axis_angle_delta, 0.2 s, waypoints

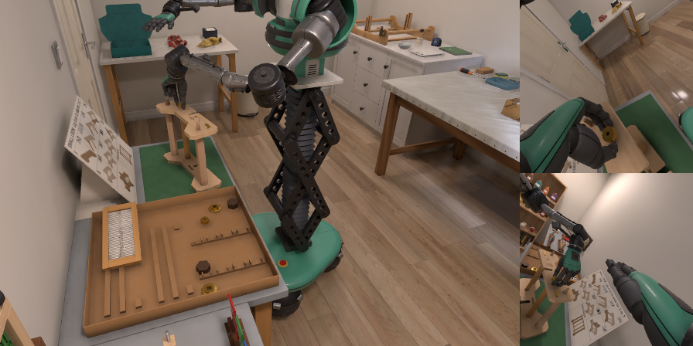R 451 -265 408, 24 41 -88, 42 77 48, 29, tips 56 104 74, 27 143 97, 5 153 102, -18 145 98, -39 121 88. L 440 -22 248, -2 1 -100, -14 99 2, 27, tips 15 -27 124, 24 -69 125, 6 -68 125, -9 -40 59, -21 -40 54. Base. Camera 565 1252 750, -27 -80 -54, -95 32 0

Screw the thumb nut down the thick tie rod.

right position: 0.0 -0.1 0.0; rotation: -0.01 0.17 -0.99 0.6; gripper: 2.9; thumb: 0.0 0.0 0.0; index: 0.0 0.0 0.0; ring: 0.0 0.0 0.0; little: -0.1 0.2 -0.3
left position: -0.1 -0.1 0.1; rotation: 0.01 0.00 1.00 52.6; gripper: 2.8; thumb: 0.0 0.1 0.0; index: 0.0 0.0 0.0; middle: 0.0 0.0 0.0; ring: -0.1 0.0 0.4; little: 0.0 0.0 0.2
base: 0.0 0.0 0.0
